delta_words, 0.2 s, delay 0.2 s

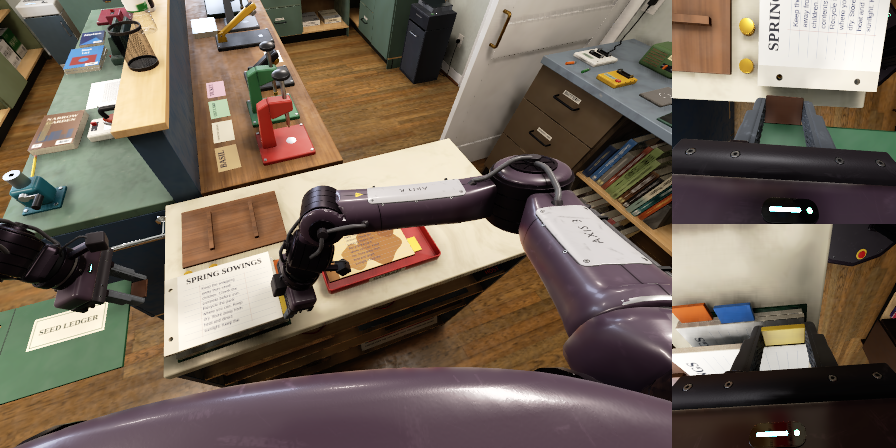R -109 602 204, -32 94 -11, 33 0 -95, 43. L -407 541 211, 33 94 11, 30 0 -95, 39. Base. Head -6 55. Camera 660, 0 82 57, 100 0 0

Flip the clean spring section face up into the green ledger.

R right 4 down 8 away 2 tipaway 0 close 18 L right 0 tipaway 0 close 14 B500500500
